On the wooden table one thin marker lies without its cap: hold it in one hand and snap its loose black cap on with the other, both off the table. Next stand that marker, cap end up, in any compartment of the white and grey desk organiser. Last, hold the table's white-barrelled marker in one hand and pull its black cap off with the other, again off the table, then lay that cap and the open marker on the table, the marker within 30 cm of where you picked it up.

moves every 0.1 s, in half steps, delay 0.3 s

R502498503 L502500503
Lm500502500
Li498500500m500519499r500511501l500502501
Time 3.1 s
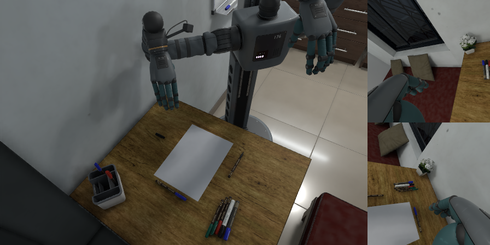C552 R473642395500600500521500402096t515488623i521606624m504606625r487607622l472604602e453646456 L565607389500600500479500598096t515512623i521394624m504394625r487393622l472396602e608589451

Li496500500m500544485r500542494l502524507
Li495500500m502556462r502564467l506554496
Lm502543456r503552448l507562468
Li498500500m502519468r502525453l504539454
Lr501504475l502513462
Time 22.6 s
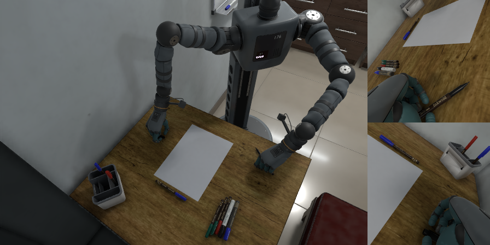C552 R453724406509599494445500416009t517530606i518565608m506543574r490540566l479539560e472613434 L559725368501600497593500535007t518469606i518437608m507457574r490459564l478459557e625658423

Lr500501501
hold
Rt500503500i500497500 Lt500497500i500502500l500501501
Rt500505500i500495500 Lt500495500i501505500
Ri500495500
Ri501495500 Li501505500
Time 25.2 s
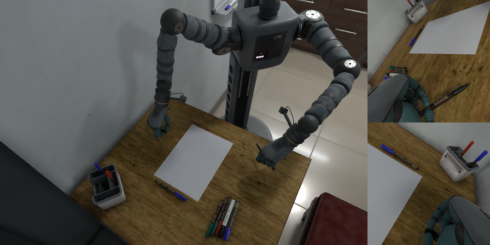C552 R459712405519598500441512420001t517535606i519556608m506545563r490542556l478542551e478601440 L557712368500600496594502534000t518464605i519444608m507456563r490459556l478459551e626651422

R559466494518514473500t501508496i501492495 L477466506497502507500
R559468494518514473500i502491495 L479466504497502507500
R560468496518514473500t501509496 L479466504498502504500
R560468496518514473500 L477466506498504504500
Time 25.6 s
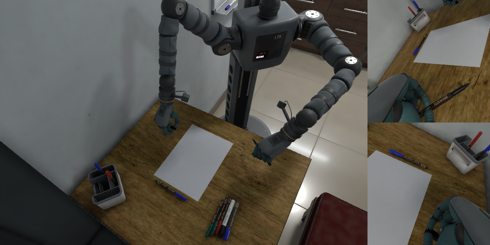C552 R471705404536593508438531428000t517535606i519556608m506545563r490543556l478542551e477596452 L552705369496600494595505532000t518464605i519444608m507455563r490457556l478458551e625648422

R560470496517514472500 L477466506496504505500
R560470496517514472500e490508499 L480468506496502505500
R560470496518514473500e494506492 L480466506498502504500
R560470496518514473500e493510493 L479466504499504506500
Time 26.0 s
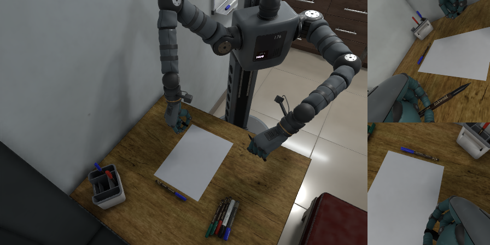C552 R485698403555582515439553441000t517535606i520555608m506545563r490543556l478542551e474598457 L547698369493599492595509530000t518464606i519444608m507455563r490457556l478458551e623645421

R558472497517514472500e492512491 L477468506499504506500
R558470497517514472500e491512489 L478466507496502505500
R561470498518514473500 L480464506496502505500
R561470498518516473500 L480466506498504504500
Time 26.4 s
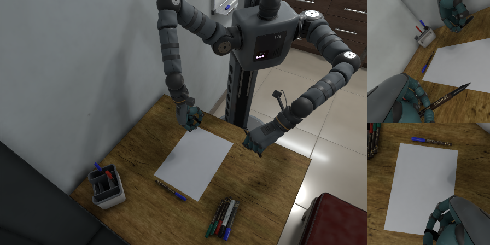C552 R500690401575564518447574458000t517535606i520555608m506545563r490543556l478542551e473599456 L541690370489599491595513527000t518464605i519444608m507455563r490457556l478458551e621643421

R560472496517516472500 L479468504498502504500
R558472497516514473500 L477466506496502505500i502509493
R557472498517514474500 L478468507496502505500
R555474499515512476500 L480470506498502504500
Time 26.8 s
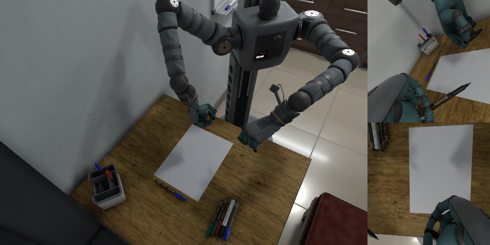C552 R512684400587547517459587473000t517535606i520555608m506545563r490543556l478542551e471601454 L536683370486598490595516525000t518464606i519444608m507455563r490457556l478458551e618640421

R548478499513510479500e497510485 L486474504498502504500
R536482500511508483500 L489480505498502504500
R520490501506506491500 L493488504499502503500
hold
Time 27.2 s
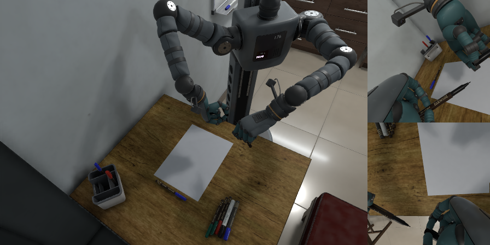C552 R525677399596527512474596488000t517535606i520555608m506545563r490543556l478542551e470603452 L531676371482598488595520523000t518464605i519445607m507455563r490457556l478458551e615637421

L502500503
hold
hold
hold
L503496505
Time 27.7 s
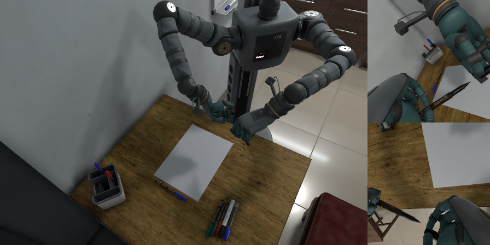C552 R527676399596524511477597490000t517535606i520555608m506545563r490543556l478542551e470604452 L531676371481597488595521522000t518464605i519445607m507455563r490457556l478458551e615637421

L506492508
R503498501 L506490508
R503498498 L506492508
R504498495 L503494508502500499500
R504498492
